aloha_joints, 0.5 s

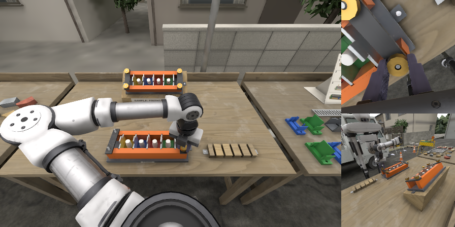R joints -62 101 83 141 78 85 -55, 539 -53 90, 1 0 -100, -42 -91 0, 27. Torso joints 599. Base. Head 0 45. Camera 251 0 573, 71 0 -71, 0 -100 0
[-1.077, 1.770, 1.455, 2.461, 1.362, 1.488, -0.953, 0.25, 0.599, 0.000, 0.000, 0.000, 0.000, 0.786]

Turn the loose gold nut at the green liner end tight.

[-1.059, 1.676, 1.426, 2.459, 1.399, 1.582, 0.058, 0.20, 0.599, 0.000, 0.000, 0.000, 0.000, 0.786]
